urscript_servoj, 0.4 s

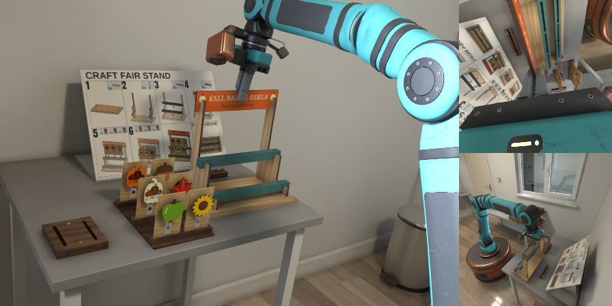R joints -15 18 71 10 92 -96, 798 238 266, -6 16 -98, -93 -36 0, 4. Camera -310 552 518, 91 -25 -33, -22 -97 13
servoj([-0.2627, 0.3144, 1.2315, 0.1725, 1.6100, -1.6742])
rq_move(246)

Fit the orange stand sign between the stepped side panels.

servoj([-0.2633, 0.3159, 1.2299, 0.1719, 1.6120, -1.6725])
rq_move(213)
